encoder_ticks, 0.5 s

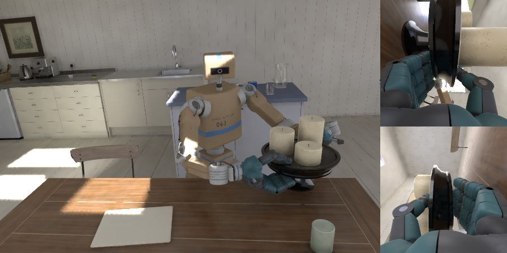R joints 52 47 55 -60 70 -73, 783 -315 164, 53 84 -5, -2 -5 -100, 45, tips 0 -37 179, 43 34 184, 14 34 184, -14 34 184, -43 34 184. L joints 63 13 60 99 -78 114, 708 -77 164, 2 -100 -3, 2 -3 100, 46, tips 0 34 178, 43 -38 184, 14 -38 184, -14 -38 184, -43 -38 184. Torso joints 275. Camera 1375 -1186 736, -76 55 -34, 61 79 -7
2641,2588,2672,1365,2844,1213,45,0,-37,179,43,34,184,14,34,184,-14,34,184,-43,34,184,2764,2191,2732,3173,1164,3341,46,0,34,178,43,-38,184,14,-38,184,-14,-38,184,-43,-38,184,275

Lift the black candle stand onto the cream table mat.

2632,2557,2633,1374,2850,1162,31,0,-13,171,43,20,180,14,18,180,-14,18,180,-43,20,180,2736,2186,2708,3191,1165,3277,31,0,15,173,43,-23,181,14,-23,181,-14,-23,181,-43,-23,181,276
